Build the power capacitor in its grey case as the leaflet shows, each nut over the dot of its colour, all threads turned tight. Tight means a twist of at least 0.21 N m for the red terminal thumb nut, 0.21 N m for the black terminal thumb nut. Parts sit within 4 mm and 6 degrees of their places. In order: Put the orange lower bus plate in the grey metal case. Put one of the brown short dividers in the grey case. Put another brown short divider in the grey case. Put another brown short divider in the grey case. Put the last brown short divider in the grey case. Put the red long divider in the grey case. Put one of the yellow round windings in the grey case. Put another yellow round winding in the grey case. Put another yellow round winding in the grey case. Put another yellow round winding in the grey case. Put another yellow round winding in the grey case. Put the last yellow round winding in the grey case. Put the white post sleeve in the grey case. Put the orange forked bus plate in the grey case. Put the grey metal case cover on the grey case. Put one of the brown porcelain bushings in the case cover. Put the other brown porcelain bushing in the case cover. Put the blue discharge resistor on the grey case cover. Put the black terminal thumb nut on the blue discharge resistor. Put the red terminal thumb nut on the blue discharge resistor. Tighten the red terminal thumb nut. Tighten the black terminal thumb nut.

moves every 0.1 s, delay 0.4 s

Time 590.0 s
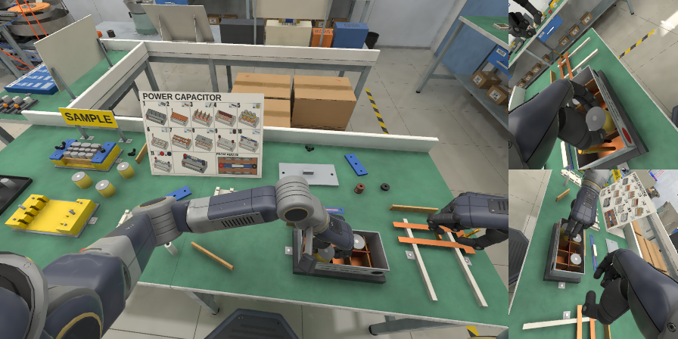C549 R603612299500600500414500552012t517527606i517566608m506544574r490540566l478540559e616600225 L547639302500600501401500510037t514481624i523429625m506429625r490457556l478458551e448611309 E506550

L499513499
L499508499
hold
hold
Lt500491499i500504499m500505499
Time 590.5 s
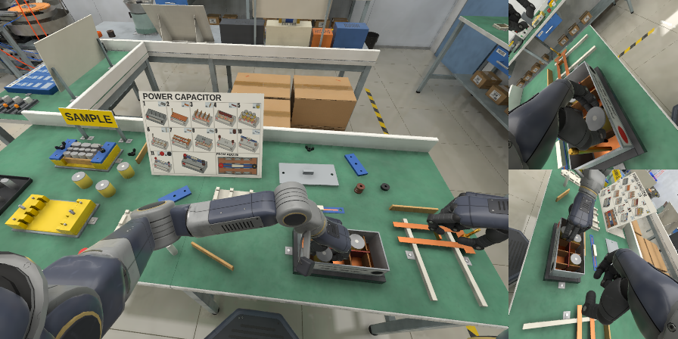C549 R603612299500600500414500552012t517527606i517566608m506544574r490540566l478540559e616600225 L547644302500600501401500510037t514481624i523429625m506429625r490457556l478458551e447613307 E506550

L499499499t500501500i500501500m500501500
L499498499t500501500i500498500m500498500
L499495499t500502500i500497500m500497500
L499482499t500503500i500496500m500496500
L498468500t500507500i500492500m500490500r500501502l500501501
L495455501t500508500i500489500m500488500r500500504l501503503
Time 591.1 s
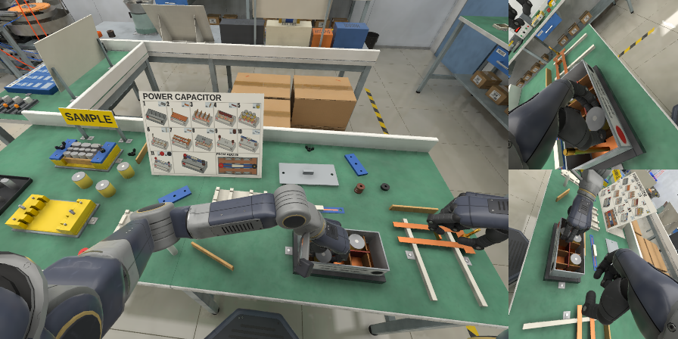C549 R603612299500600500414500552012t517527606i517566608m506544574r490540566l478540559e616600225 L547645302500600501401500510039t514483624i524429625m506429626r490457556l478458551e446614307 E506550

L490446504r500501504l501502505e503476520
L478448510500497500500t501503500i500494500e492477517
L465456516500493500500r501503504l500500502e480484510
L455471520500487500500i500499500r500502505l500500502e468495500
L448486524499483500500e459504490
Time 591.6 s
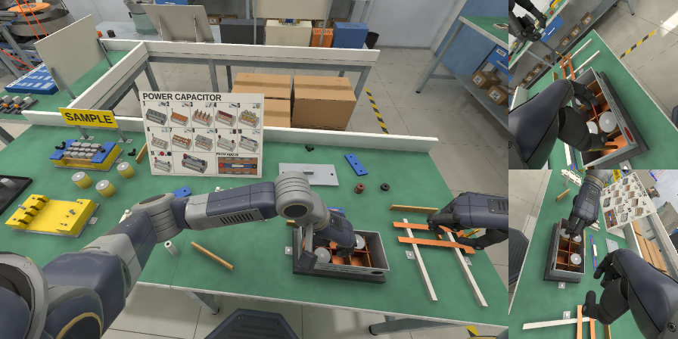C549 R603612299500600500414500552012t517527606i517566608m506544574r490540566l478540559e616600225 L546633302500600501401500510054t514489624i524420625m507419626r490458558l478460552e448609311 E506550

L445498526499483500500r500500502
L444506526500484501500r500500501l501500502
L444510526500485501500
L445511526500485501500
L445511526500485501500l500500501e468512464
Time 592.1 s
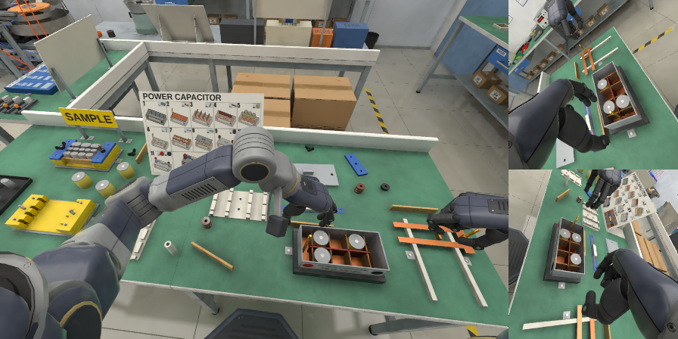C549 R603612299500600500414500551012t517527606i517566608m506544574r490540566l478540559e616600225 L527613312501600501400501492063t515492624i524415625m507415626r490460565l478461557e435603314 E506550

L444510526500486500500e472510464
L444510526500486500500e478510465
L445510526500485500500e484508469
L446510526500485501500e488505473
L445509526500485501500e490503477
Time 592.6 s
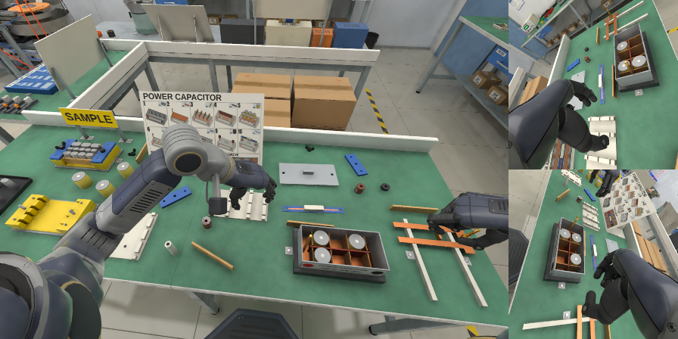C549 R603612299500600500414500552012t517527606i517566608m506544574r490540566l478540559e616600225 L494618328500600501408500461063t515492624i524415625m507415626r490460566l479461559e411613291 E506550

L445509525500485501500e492502481
L445509526500485500500e493500485
L446510526500486500500e493498489
L445510526500486501500e493497493
L445509526500485501500e493496496
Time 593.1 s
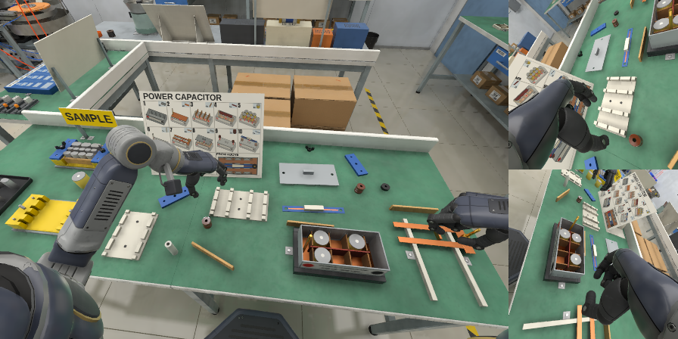C549 R603612299500600500414500552012t517527606i517566608m506544574r490540566l478540559e617600225 L464623343500600501422500437063t515492624i524415625m507415626r490460566l479461559e404616276 E506550

L446509525500485500500e493494499
L446509525501485500500e493493501
L446509525501485501500e493492504
L446509526500485501500e493490508
L446509526500486501500e494488511
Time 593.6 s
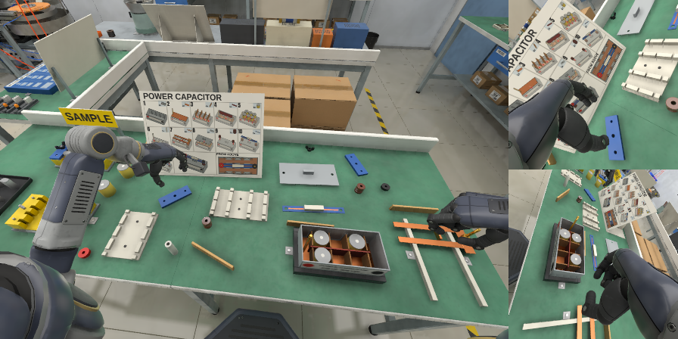C549 R603612299500600500414500552012t517527606i517566608m506544574r490540566l478540559e617600225 L434629358500600500443500418063t515492624i524415625m507415626r490460566l479461559e401614273 E506550

L446509526501486501500e494487513
L447510526501485500500e495486515
L449512525501485500500e496485518
L454515522501486501500
L470519514500491501500
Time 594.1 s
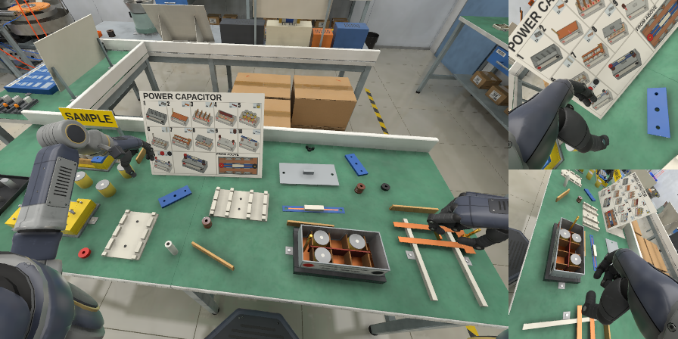C549 R603612299500600500414500552012t517527606i517566608m506544574r490540566l478540559e617600225 L407634371500600499465499406063t515492624i524415625m507415626r490460566l479461559e398610276 E506550

L487521506
L497513502
L501504500
hold
hold
